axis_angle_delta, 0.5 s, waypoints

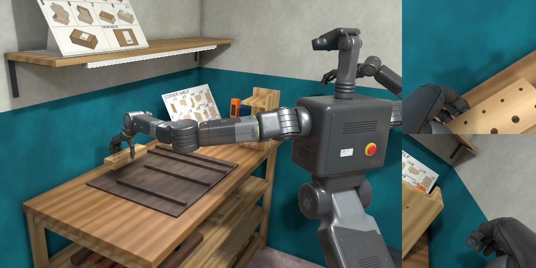R 434 -298 352, 41 11 -91, 87 24 42, 70, tips 15 4 124, 21 89 125, 4 89 125, -12 90 122, -28 92 108. L 509 680 87, 12 -15 -98, -79 -61 0, 54, tips 15 -12 124, 20 -81 125, 4 -81 125, -13 -80 121, -27 -81 109. Base. Camera -906 868 689, 88 -33 -34, -34 -94 3

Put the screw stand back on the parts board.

right position: 0.0 0.0 0.0; gripper: 7.0; thumb: 0.0 0.0 0.0; index: 0.0 0.0 0.0; middle: 0.0 0.0 0.0; ring: 0.0 0.0 0.0; little: 0.0 0.0 0.0
left position: -0.8 2.4 -4.9; rotation: 0.98 0.05 0.18 0.2; gripper: 3.9; thumb: 0.2 -3.8 -1.0; index: 0.0 2.2 -0.4; middle: 0.0 1.2 -0.3; ring: 0.0 0.6 -0.1; little: 0.0 0.0 0.0
base: 0.0 0.0 0.0
